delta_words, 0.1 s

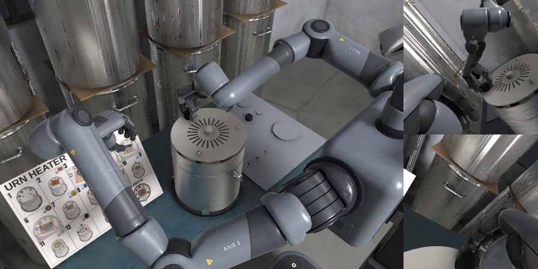R -40 705 806, 1 100 0, -49 1 87, 26, tips 16 25 123, 26 69 124, 6 66 124, -14 43 56. L -196 619 598, 18 94 30, -49 35 -80, 20, tips 17 -29 123, 25 -65 125, 6 -65 124, -14 -66 121. Base. Camera 991, 0 70 71, 100 0 0

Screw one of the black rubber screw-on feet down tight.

R left 1 near 1 ccw 25 open 3t500498500i500502500m500502500r500499500 L right 0 open 1t500501500i500500500m500500500r500500500 B500500500
